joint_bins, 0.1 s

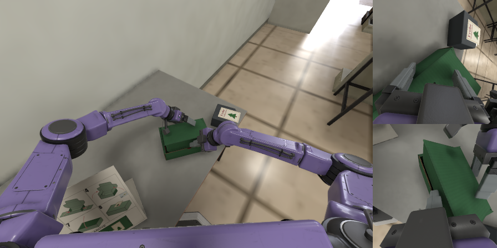R joints 50 50 102 111 -97 -50 -27, 461 -53 105, 21 60 -78, 96 1 27, 0. L joints 78 18 73 64 -48 -40 12, 601 -24 92, 14 -62 -77, -46 -74 50, 94. Torso joints 823. Base. Head -3 54. Camera 121 -3 749, 58 -3 -81, -5 -100 0

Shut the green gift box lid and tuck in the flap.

128 128 128 128 128 128 128 0 128 128 128 128 128 128 128 255 128 128 128 128 128 128
